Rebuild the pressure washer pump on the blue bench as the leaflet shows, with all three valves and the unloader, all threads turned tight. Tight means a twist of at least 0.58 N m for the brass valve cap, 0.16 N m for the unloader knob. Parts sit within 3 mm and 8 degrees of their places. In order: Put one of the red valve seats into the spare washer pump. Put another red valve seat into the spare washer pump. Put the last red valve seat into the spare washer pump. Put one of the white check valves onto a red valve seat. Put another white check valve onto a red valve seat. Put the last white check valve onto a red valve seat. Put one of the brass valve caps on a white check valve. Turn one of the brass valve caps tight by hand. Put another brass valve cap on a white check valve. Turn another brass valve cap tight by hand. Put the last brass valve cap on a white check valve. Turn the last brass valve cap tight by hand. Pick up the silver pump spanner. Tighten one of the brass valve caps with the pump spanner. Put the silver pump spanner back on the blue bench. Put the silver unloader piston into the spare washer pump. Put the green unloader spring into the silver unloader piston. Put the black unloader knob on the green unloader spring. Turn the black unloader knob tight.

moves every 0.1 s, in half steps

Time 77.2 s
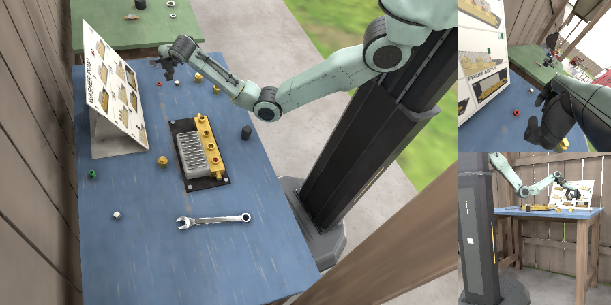C553 R460718509494599508467490594013t522533629i523579630m508552590r487548580e555693454

R468544520495508491500
R484538509498504496500
R496524502
hold
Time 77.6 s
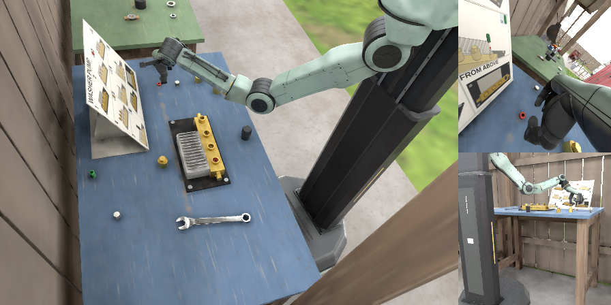C553 R456725512499600506470494595013t522533629i523579630m508552590r487548580e550689456

hold
R499502498
hold
R497504499
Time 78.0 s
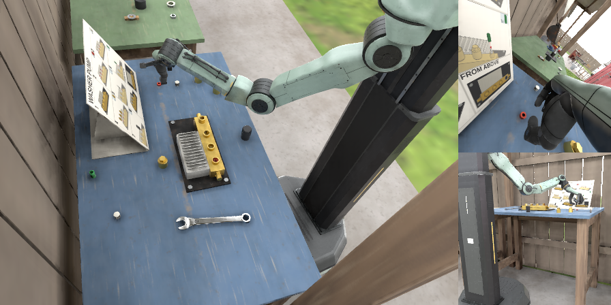C553 R456726512498600506470494595013t522533629i523579630m508552590r487548580e551689456

R496508500
R492514502
R489520501498502501500
R489528501
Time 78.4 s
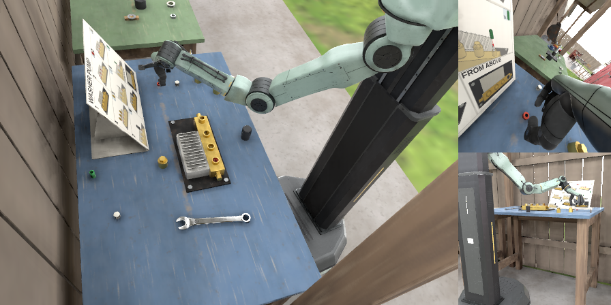C553 R455728512498600506470494595013t522533629i523579630m508552590r487548580e550688456

R492536502
R495536503
R499530503
R501522502
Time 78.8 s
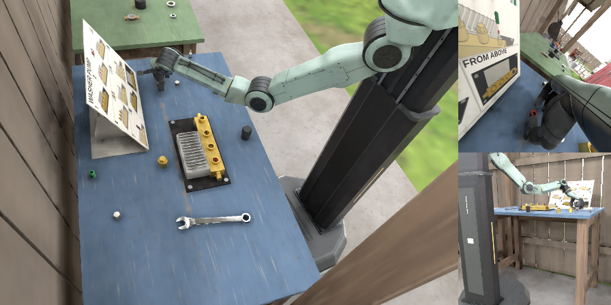C553 R453736513498600505471495596013t522533629i523579630m508552590r487548580e549687457

R500516500
R500508500t500504500i500496500
Rt500505500i500495500
hold
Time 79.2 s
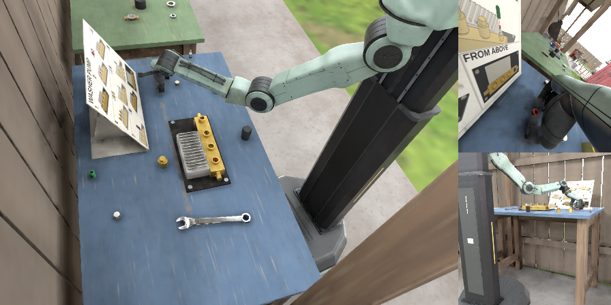C553 R453738513498600505471495595009t522536628i523576630m508552590r487548580e549687457

R501506502500498500500i501495500
Ri501495500
hold
Rt501498500i500499499
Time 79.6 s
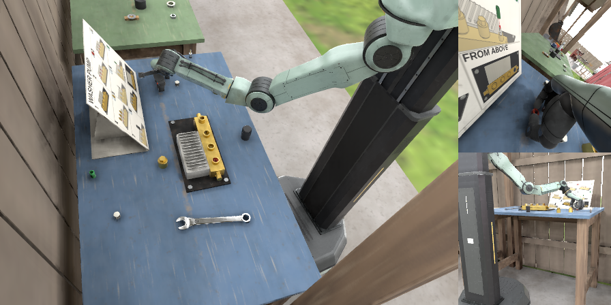C553 R453738513497600505470494595004t522539628i524572630m508552590r487548580e550688457

Rt501502499i500497498m500500497r500500498
Rt501505498i501494497m500499496r500500496
Rt501506498
Rt501507498i501493497m500500496r500500496
